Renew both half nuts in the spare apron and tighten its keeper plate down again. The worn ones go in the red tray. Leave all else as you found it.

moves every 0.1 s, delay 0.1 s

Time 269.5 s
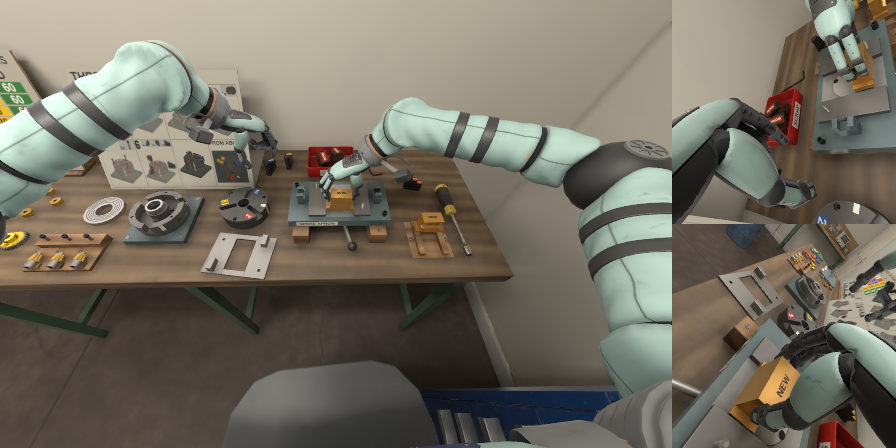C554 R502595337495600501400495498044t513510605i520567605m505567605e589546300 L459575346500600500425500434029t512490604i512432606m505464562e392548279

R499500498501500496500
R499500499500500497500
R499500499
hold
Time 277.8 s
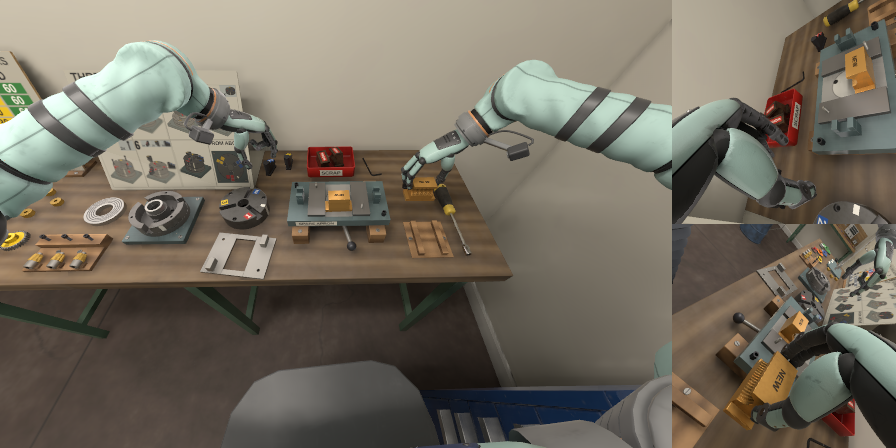C554 R544583338500600499400500498045t513510605i520567605m506567605e613537282 L459575346500600500425500434029t512490604i512432606m505464562e392548280

R451497515501500500500e465505531
R451497514e463505529
R450498514e460505527
R450498515e456503525
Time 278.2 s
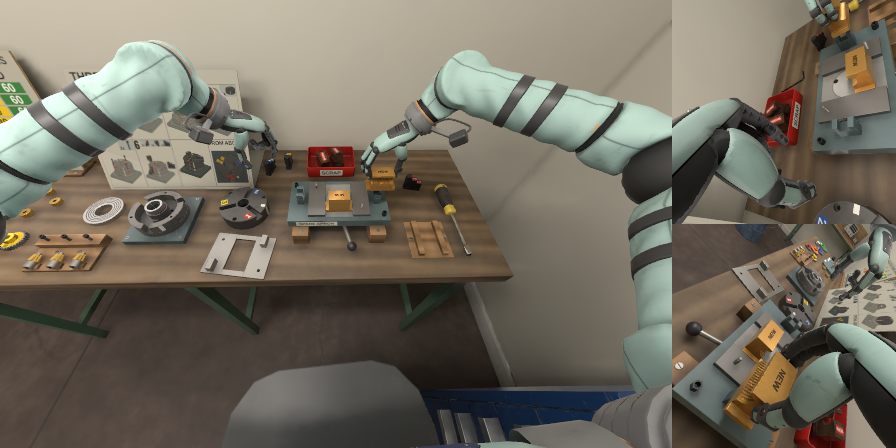C554 R523582345501600499400501498045t513510605i520567605m506567605e599539295 L459575346500600500425500434029t512490604i512432606m505464562e392547279

R452498514e456503521
R458499512501500500500e458504517
R471505508501500497500e466503512
R485510503501500494500e476502507
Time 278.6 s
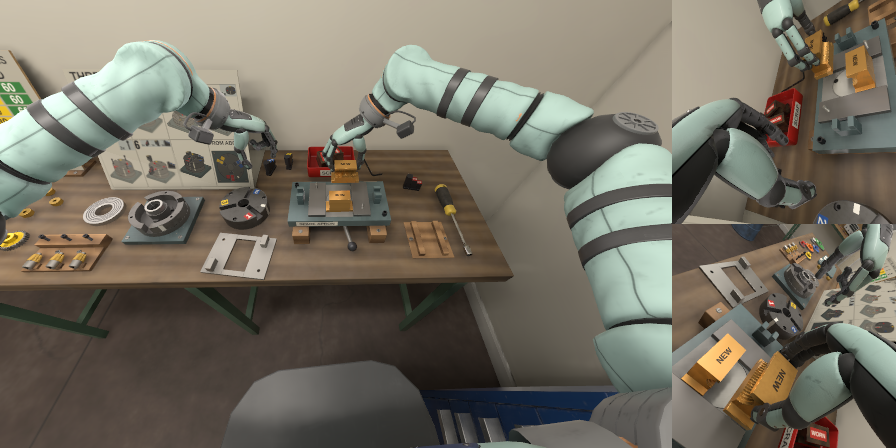C554 R503583351502600499400502497045t513510605i520567605m506567605e581540304 L459575346500600500425500434029t512490604i512432606m505464562e392548279

R494512500501500494500e484503504
R498509498501500495500e489502502
R500504498e494502501
hold
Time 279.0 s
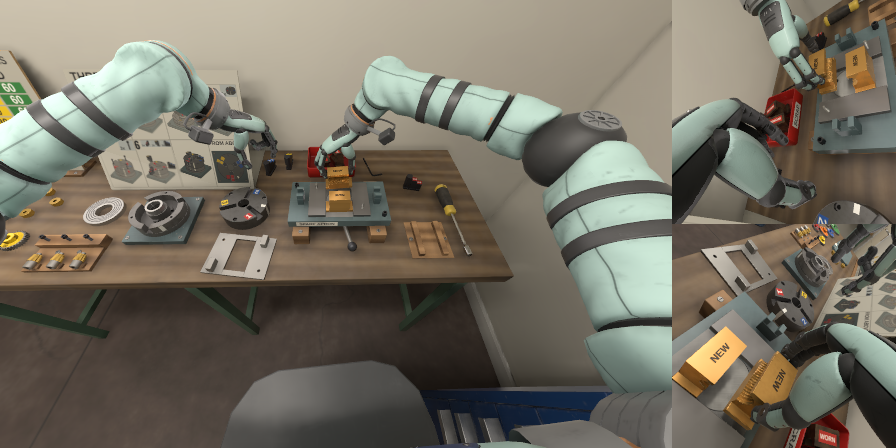C554 R501589352510599500401510497045t513510605i520567605m506567605e573541306 L459575346500600500425500434029t512490604i512432606m505464562e392548279

hold
Rt502523496m499488497
R501497498
hold
